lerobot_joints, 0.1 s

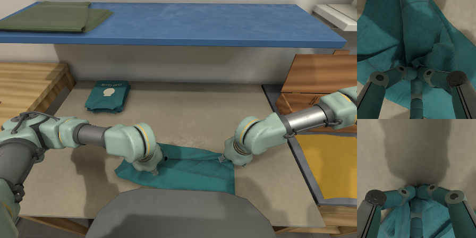R joints 94 37 -125 130 77 -78 -47, 413 -172 28, 25 0 -97, -96 14 -25, 2, tips 0 -10 144, 8 4 143, -7 4 143. L joints 65 33 -88 136 95 -124 -68, 374 112 41, 26 1 -96, 83 -50 22, 1, tips 0 9 144, 7 -4 143, -7 -4 143. Torso joints 361. Base. Head 3 49. Camera 104 4 592, 66 3 -75, 5 -100 0
{"right_j1.pos": 94.5, "right_j2.pos": 37.0, "right_j3.pos": -124.7, "right_j4.pos": 129.7, "right_j5.pos": 76.9, "right_j6.pos": -78.0, "right_j7.pos": -46.7, "right_grip.pos": 1, "right_thumb_x.pos": 0.0, "right_thumb_y.pos": -9.6, "right_thumb_z.pos": 143.9, "right_index_x.pos": 8.0, "right_index_y.pos": 4.2, "right_index_z.pos": 143.0, "right_middle_x.pos": -7.5, "right_middle_y.pos": 4.0, "right_middle_z.pos": 143.1, "left_j1.pos": 64.9, "left_j2.pos": 32.7, "left_j3.pos": -87.7, "left_j4.pos": 135.7, "left_j5.pos": 95.2, "left_j6.pos": -124.3, "left_j7.pos": -67.9, "left_grip.pos": 1, "left_thumb_x.pos": 0.0, "left_thumb_y.pos": 9.3, "left_thumb_z.pos": 143.9, "left_index_x.pos": 7.3, "left_index_y.pos": -3.8, "left_index_z.pos": 143.2, "left_middle_x.pos": -7.3, "left_middle_y.pos": -4.0, "left_middle_z.pos": 143.2, "t1.pos": 360.6, "forward.pos": 0.0, "left.pos": 0.0, "turn_left.pos": 0.0, "pan.pos": 2.8, "tilt.pos": 48.7}

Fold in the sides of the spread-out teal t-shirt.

{"right_j1.pos": 94.3, "right_j2.pos": 37.1, "right_j3.pos": -124.8, "right_j4.pos": 129.7, "right_j5.pos": 76.8, "right_j6.pos": -78.0, "right_j7.pos": -46.6, "right_grip.pos": 10, "right_thumb_x.pos": 0.0, "right_thumb_y.pos": 9.2, "right_thumb_z.pos": 132.0, "right_index_x.pos": -14.8, "right_index_y.pos": -8.9, "right_index_z.pos": 125.0, "right_middle_x.pos": 16.5, "right_middle_y.pos": -9.1, "right_middle_z.pos": 124.1, "left_j1.pos": 64.5, "left_j2.pos": 32.7, "left_j3.pos": -87.8, "left_j4.pos": 135.6, "left_j5.pos": 94.7, "left_j6.pos": -124.2, "left_j7.pos": -68.0, "left_grip.pos": 11, "left_thumb_x.pos": 0.0, "left_thumb_y.pos": -9.1, "left_thumb_z.pos": 132.0, "left_index_x.pos": -16.9, "left_index_y.pos": 9.1, "left_index_z.pos": 124.1, "left_middle_x.pos": 16.2, "left_middle_y.pos": 8.9, "left_middle_z.pos": 125.0, "t1.pos": 360.6, "forward.pos": 0.0, "left.pos": 0.0, "turn_left.pos": 0.0, "pan.pos": 2.9, "tilt.pos": 48.6}
